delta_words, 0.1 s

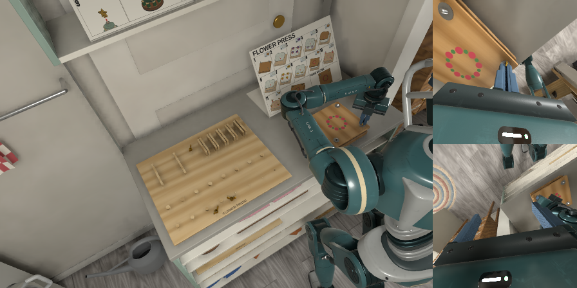R 642 658 695, 0 100 0, -99 0 -16, 110. L 466 902 757, 0 100 0, 88 0 -47, 2. Base. Camera 980, -10 79 61, 99 12 0

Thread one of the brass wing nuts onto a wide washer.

R right 1 away 1 L right 2 down 2 away 1 cw 29 close 2 B500500500
